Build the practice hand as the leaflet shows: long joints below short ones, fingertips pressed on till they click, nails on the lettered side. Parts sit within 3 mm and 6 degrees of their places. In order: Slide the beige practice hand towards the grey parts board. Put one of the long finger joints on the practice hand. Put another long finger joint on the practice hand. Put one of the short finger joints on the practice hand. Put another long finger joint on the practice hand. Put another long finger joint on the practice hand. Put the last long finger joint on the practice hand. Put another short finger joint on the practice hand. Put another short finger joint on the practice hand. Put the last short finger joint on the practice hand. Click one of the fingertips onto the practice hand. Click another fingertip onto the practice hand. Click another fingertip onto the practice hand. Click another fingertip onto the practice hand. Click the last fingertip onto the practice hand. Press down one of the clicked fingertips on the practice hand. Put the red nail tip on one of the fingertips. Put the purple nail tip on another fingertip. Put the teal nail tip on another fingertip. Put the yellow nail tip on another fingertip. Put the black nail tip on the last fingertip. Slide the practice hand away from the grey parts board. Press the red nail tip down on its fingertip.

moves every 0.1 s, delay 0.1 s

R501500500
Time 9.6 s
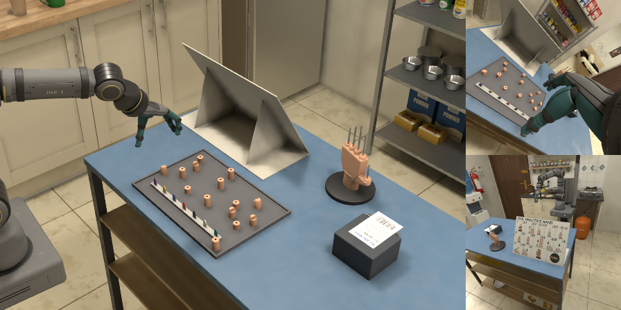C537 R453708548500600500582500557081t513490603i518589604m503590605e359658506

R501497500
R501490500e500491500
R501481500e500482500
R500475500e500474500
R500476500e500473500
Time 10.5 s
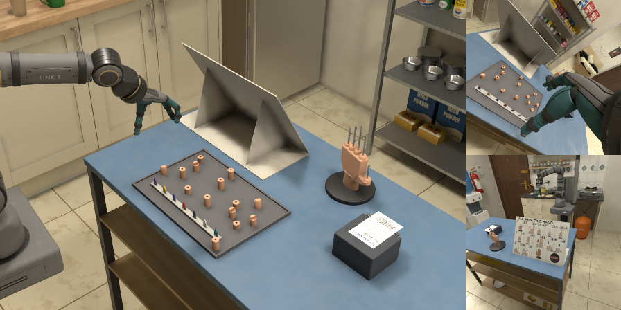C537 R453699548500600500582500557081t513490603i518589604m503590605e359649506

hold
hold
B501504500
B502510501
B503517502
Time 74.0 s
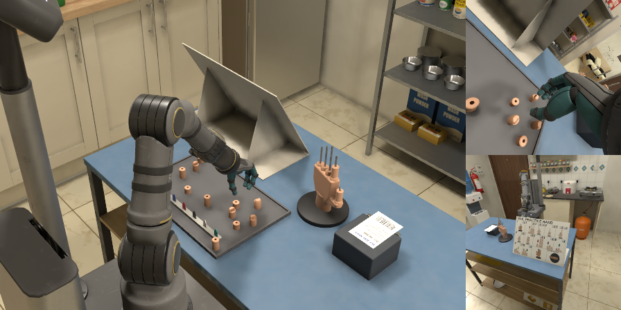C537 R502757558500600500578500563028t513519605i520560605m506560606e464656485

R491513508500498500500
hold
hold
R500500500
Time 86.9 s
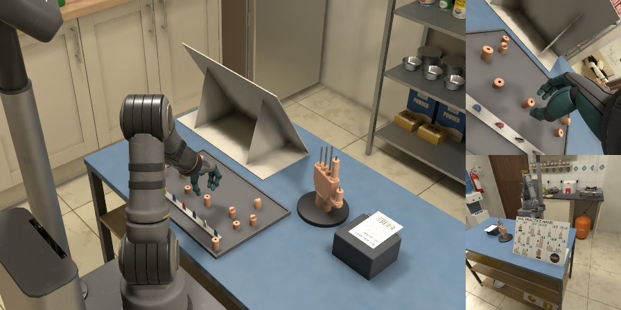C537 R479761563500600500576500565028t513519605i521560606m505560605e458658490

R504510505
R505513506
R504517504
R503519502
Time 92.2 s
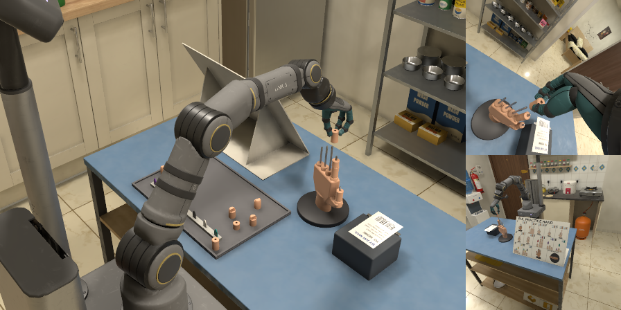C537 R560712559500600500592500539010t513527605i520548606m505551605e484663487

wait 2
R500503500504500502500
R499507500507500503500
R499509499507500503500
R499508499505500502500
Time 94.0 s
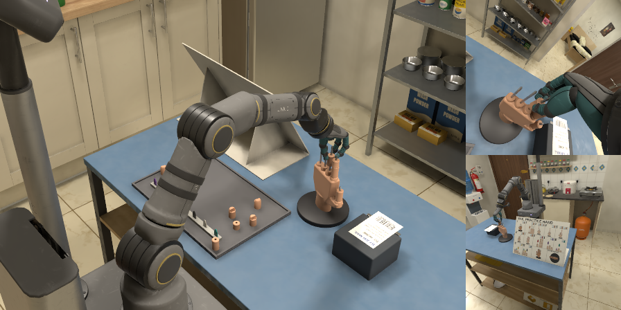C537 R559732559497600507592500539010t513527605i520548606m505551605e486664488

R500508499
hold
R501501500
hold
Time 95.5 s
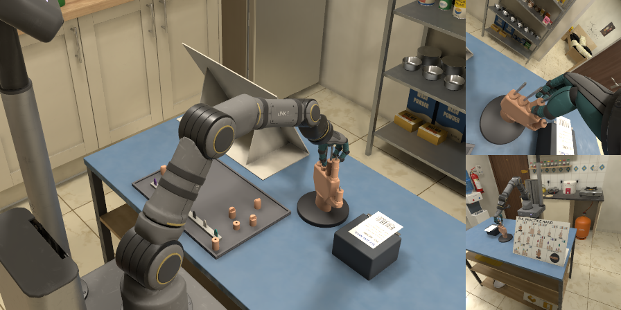C537 R559735559497600507592500539020t513522605i520553606m506556605e486665489

hold
hold
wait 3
R500497499
R500492499
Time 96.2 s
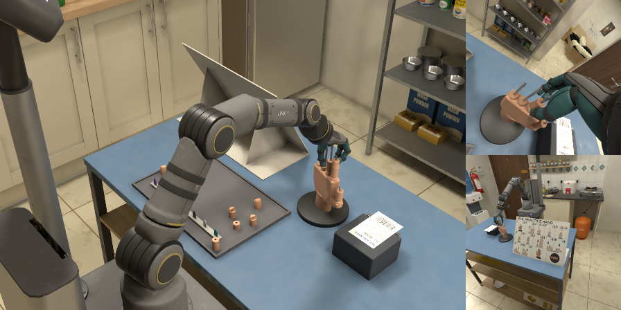C537 R559735559497600507592500539029t513518605i520560606m506560605e486665489

R500483499
R500472500
R500464500
R501461499
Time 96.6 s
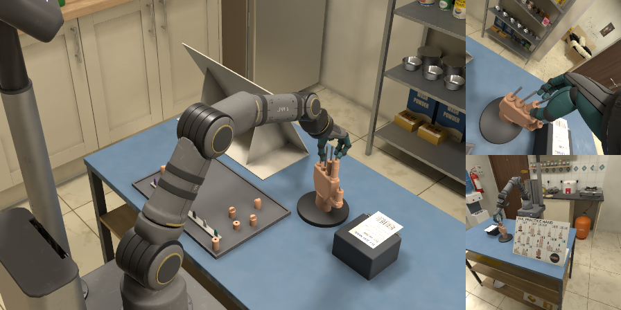C537 R559730559497600507592500539029t513518605i520560606m506560605e486664488

R497463500500499500500
R491470503500496500500
R478478508500493500500
R464486513499489499500
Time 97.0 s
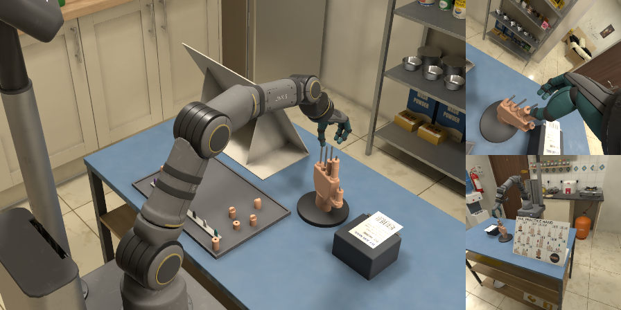C537 R558719560497600507591499541029t513518605i520560606m506560605e484662486

R450495517499486499500
R440503521499484499500
R434510523499482499500
R432516523499482499500
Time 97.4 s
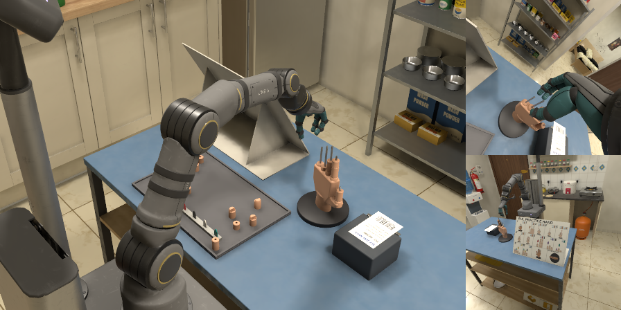C537 R542717565498600506584499554029t513518605i520560606m506560605e479658483

R432520523499481500500
R433524523499481500500
R434526523499481500500
R435529523499481499500
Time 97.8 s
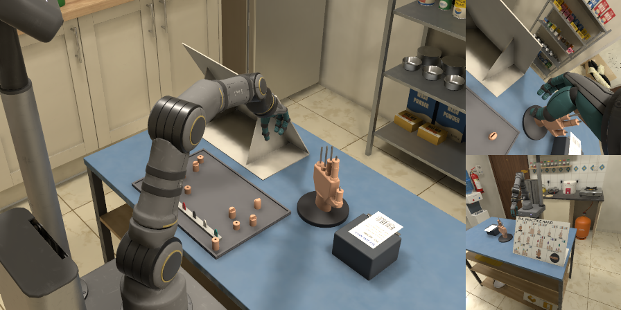C537 R521724573498600504572499570029t513518605i520560606m506560605e473656482

R436532522499482499500
R436534522499481499500
R437536521499481500500
R438537521499481500500
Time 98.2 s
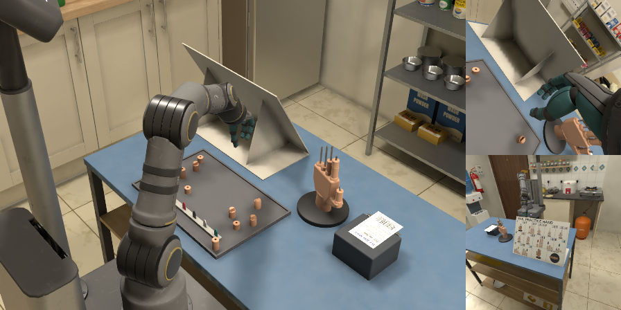C537 R500734580498600503556499583029t513518605i520560606m506560605e470657485

R439539520499481499500e495512523
R440540520499481499500
R443540520500482499500
R447540518500483500500
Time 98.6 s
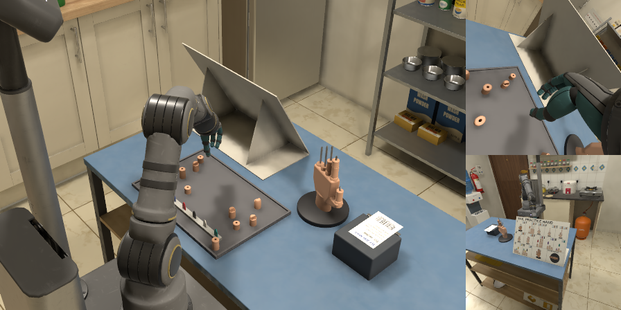C537 R481746586499600501538500593029t513518605i520560606m506560605e468660492

R454537516500485500500
R462532513499487500500
R471525509500490500500
R480518506500493500500
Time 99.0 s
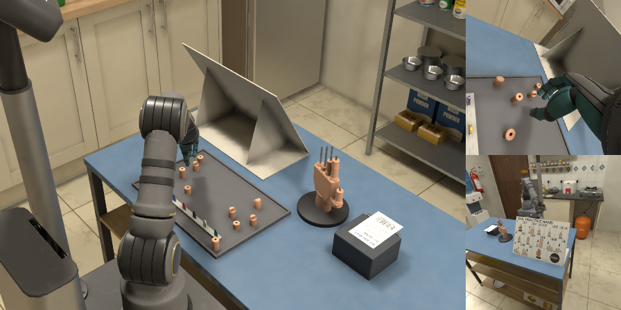C537 R467758592500600500522500597029t513518605i520560606m506560605e465666500

R488511504500495500500
hold
R498502500
hold
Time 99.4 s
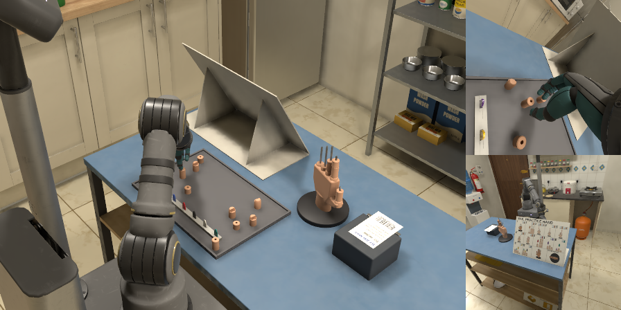C537 R462762593500600500517500599029t513518605i520560606m506560605e464668503

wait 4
R500502502
R499505504
R499510506
R499514506
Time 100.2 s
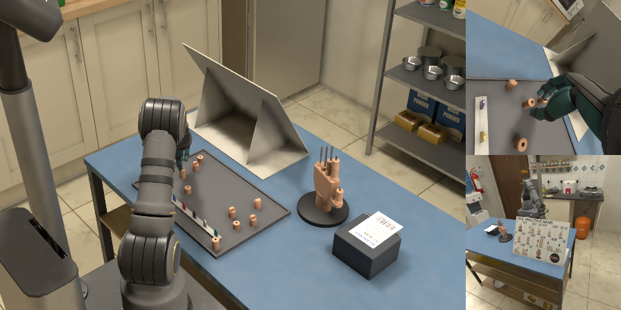C537 R462762594500600500517500599029t513518605i520560606m506560605e464669504

R500517505
R500517503
R500515501
R500511500
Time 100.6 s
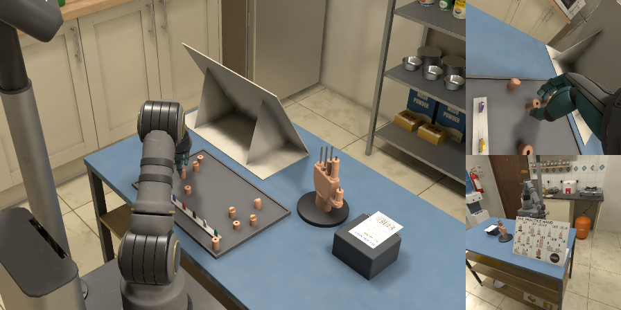C537 R462768596500600500517501599029t513518605i520560606m506560605e463672507

R501506499
hold
hold
hold
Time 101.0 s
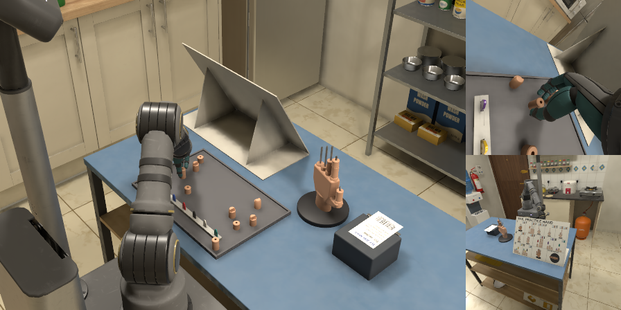C537 R462770595500600500517500599029t513518605i520560606m506560605e461674508

hold
Rt500509500i500493500m500495500
hold
Ri500493500m500495500
Rt500507499i500493499m500495500
Rt500506500i500493500m500495500
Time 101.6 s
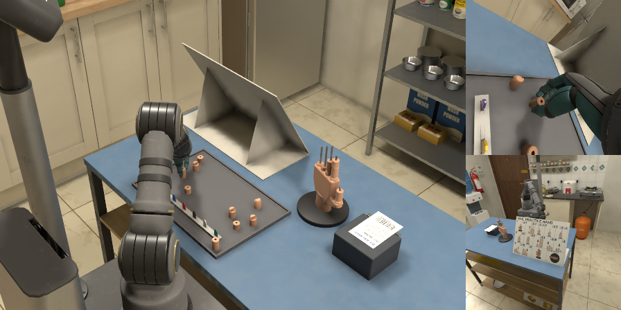C537 R462770595500600500517500599016t513526605i520554606m506555605e461674508

Rt500504500i500493500m500494500
Rt500504498i499498499m500498499
Rt501509497i499497498m500497498
R501497500t501510496
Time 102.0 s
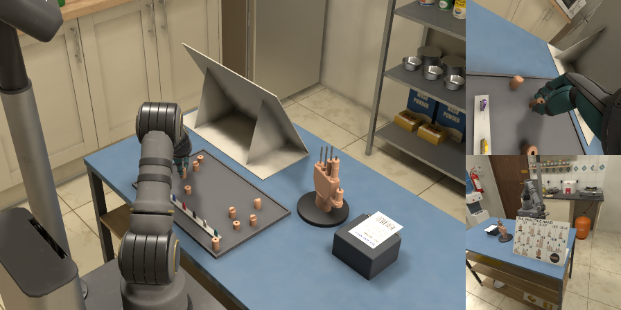C537 R462770595500600500517500599011t512527606i521549606m506552606e461674508

R501493500t501511497i499496498m499496498
R501484500m499495498
R500475500i499495498
R502468499500501500500
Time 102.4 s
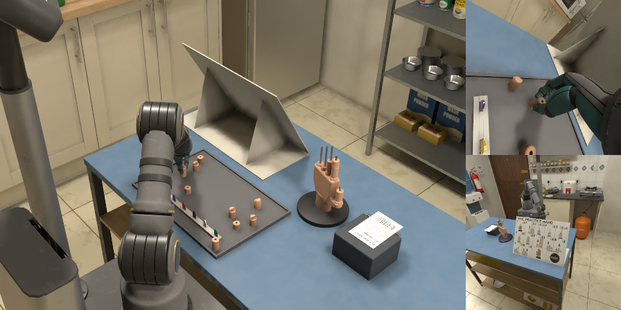C537 R462768596500600500517500599010t512529605i520550605m505553605e462673507

R505467497500503500500
R512467495500505500500
R523467491500508500500
R536466486500511500500
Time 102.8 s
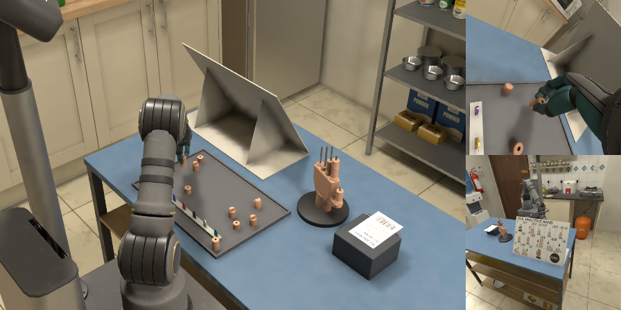C537 R463759595500600500519500598010t512529605i521550605m505553605e464668503

R547464482500515500500
R555464479500517500500
R559465477500518500500
R561466476500518500500
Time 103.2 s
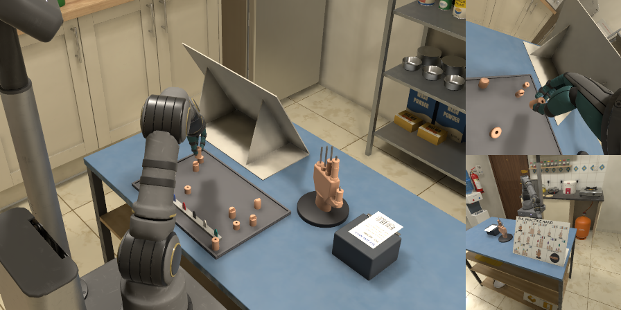C537 R476748590500600500533500594010t512529605i521550605m505553605e467663496

R562466476500518500500
R563467476499518500500
R563468476499517500500
R563468476500517500500
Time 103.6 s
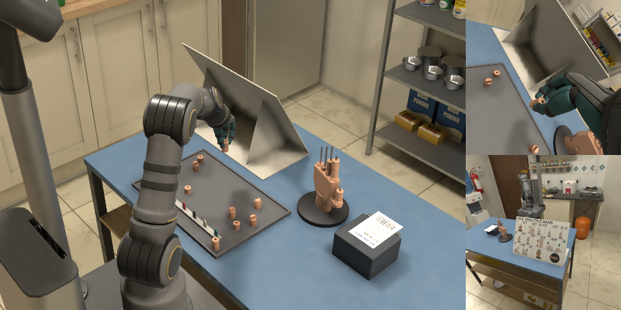C537 R495737583500600500551500586010t512529605i521550605m505553605e469658489

R563469476500518500500
R563469476500518500500
R563470476500518500500
R564470475500518500500
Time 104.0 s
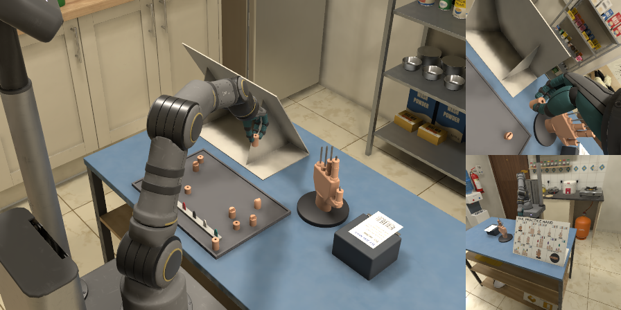C537 R514728576500600500566500575010t512529605i521550605m505553605e472657484

R564470475500518500500
R564471475500518500500
R564473475500518500500
R561475477500517499500
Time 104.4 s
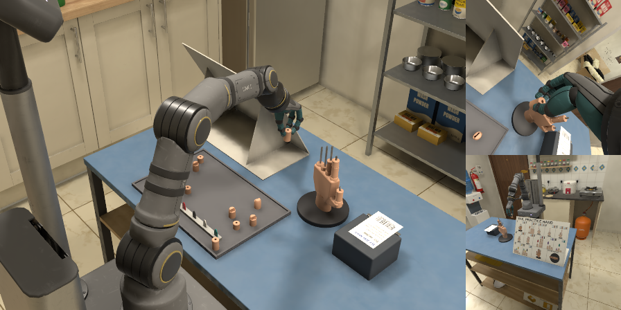C537 R534718568499600500580500561010t512529605i521550605m505553605e476657484

R556479478500515499500
R548485481500513499500
R540492484500511500500
R529499489500508500500
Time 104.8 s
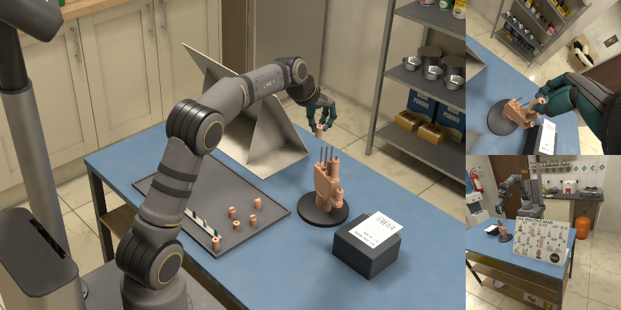C537 R552711562500600500589500546010t512529605i521550605m505553605e482660485

R518505493
R509507496
R504505498500501499500
hold
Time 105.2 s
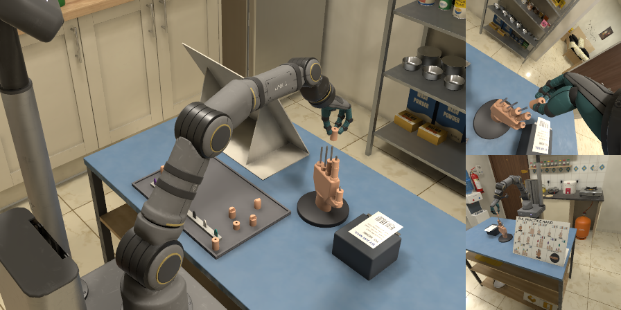C537 R559712559499600500592500540010t512529605i521550605m505553605e485663487

hold
hold
hold
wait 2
R498503501498500500500
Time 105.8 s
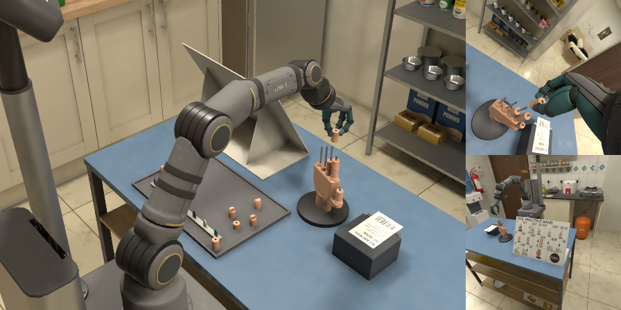C537 R560713559500600500592500539010t512529605i521550605m505553605e485663487

R497506501496500499500
R497508501496500499500
R498508501
R499508500
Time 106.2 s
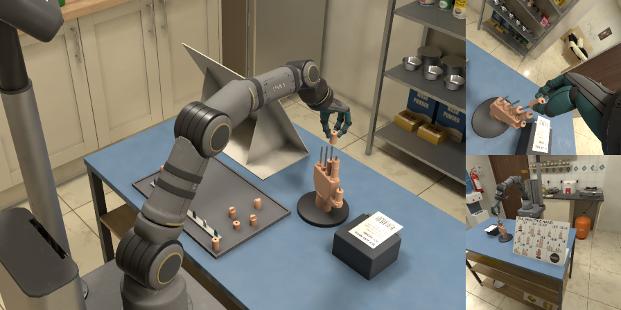C537 R559714559501600497592500539010t512529605i521550605m505553605e484663488

R500507500
R500508499
R501510499
R501515499
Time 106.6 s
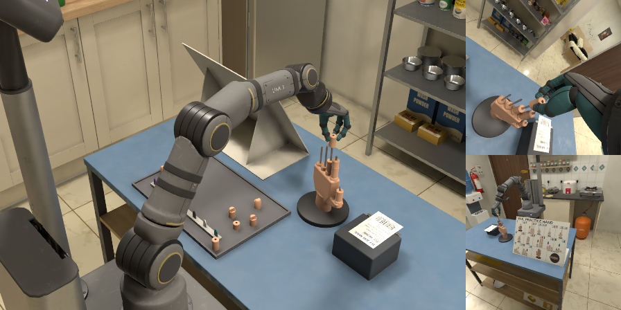C537 R559717559501600496592500539010t512529605i521550605m505553605e484663488

R500519500
R500522500
R500523499
R500519499
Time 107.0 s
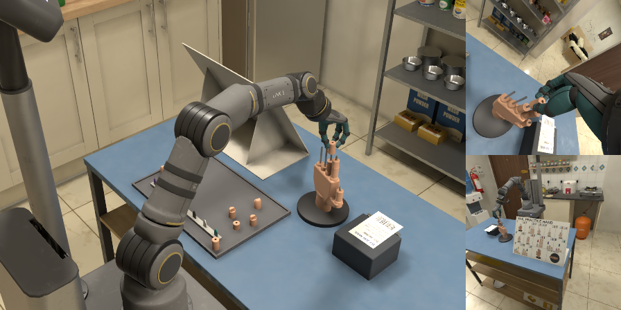C537 R559723559501600496592500539010t512529605i521550605m505553605e484664489

R501513499
hold
R501503500
hold
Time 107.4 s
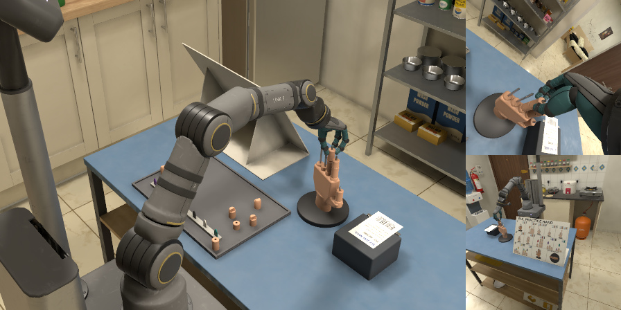C537 R559727559501600496592500539010t512529605i521550605m505553605e485664490

hold
hold
R500499499t501507498i499497499
Rt500502500i500499500m500499500
Rt500499500i500501500m500501500
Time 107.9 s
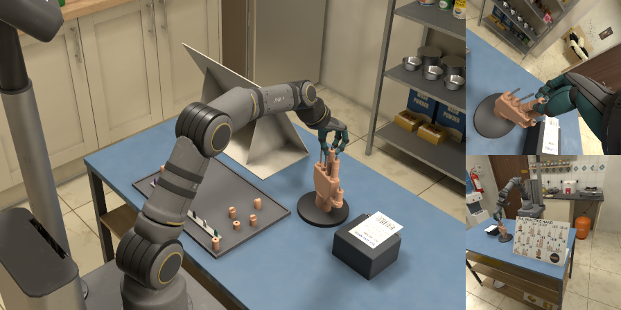C537 R559727559501600496592500539010t512529605i520550605m505553605e485664490

Rt500499500i500501500m500502500
Rt500498500i500502500m500502500
Rt500498500i500503500m500502500
Rt500494500i500506500m500505500
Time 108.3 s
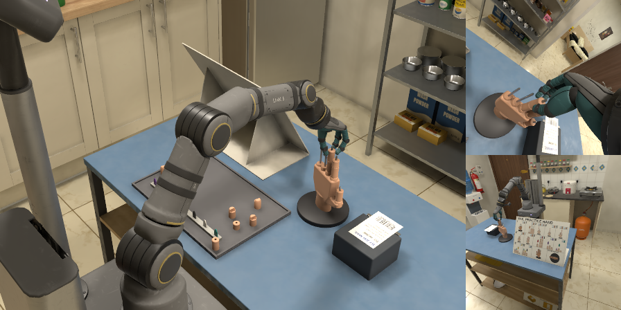C537 R559727559501600496592500539014t512527605i521552605m505555606e485664490

Rt501492500i500507500m500506500
Rm500504500
Rm500501500
Rt500499499i499502500
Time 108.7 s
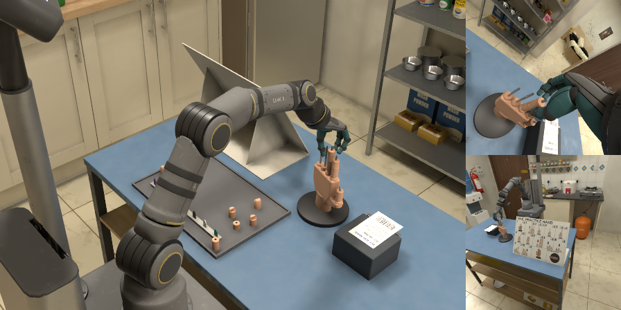C537 R559727559501600496592500539028t513519605i521559605m505560606e485664490

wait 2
R500496500
R500490500
R501481500
R500475499500501500500
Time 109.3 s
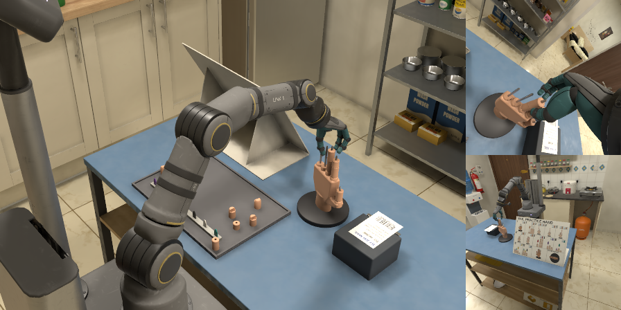C537 R559726559501600496592500539028t513519604i520560605m505560606e484664490

R495474496500503500500
R488477493500507500500
R476483488501511500500
R463491482501515500500
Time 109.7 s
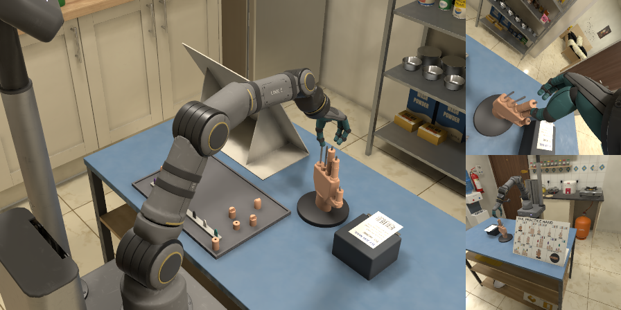C537 R557719558501600496593500537028t513519604i520560605m505560606e483663488

R452501477501519500500
R444510473501522500500
R441518471501523500500
R440524470501524500500
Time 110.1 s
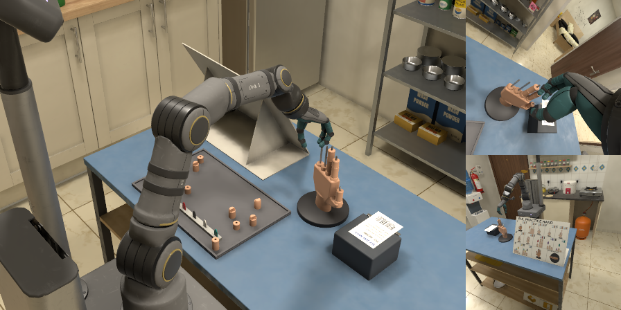C537 R544718552501600498598500519028t513519604i520560605m505560606e473656483

R441529470501525500500
R442532471500525501500
R444535472500525501500
R445538473500524500500
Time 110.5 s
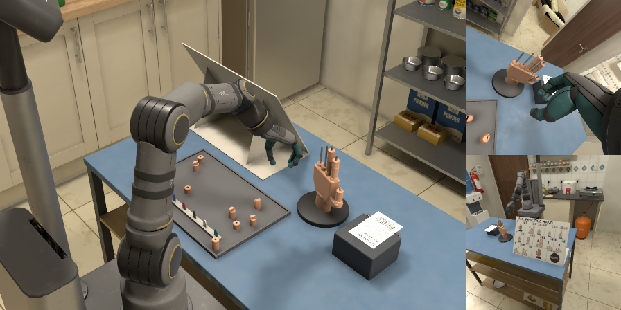C537 R525726543500600500600500493028t513519604i520560605m505560606e466653477

R447540473500520500500
R447542474500516500500
R449544474
R451545475
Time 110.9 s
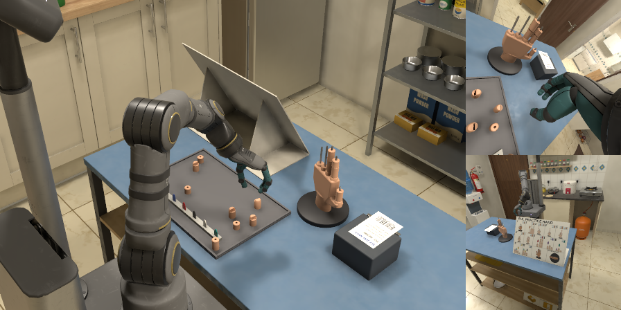C537 R508738535500600500596500470028t513519604i520560605m505560606e462652475

R455544477
R459541479
R466535483
R473529486
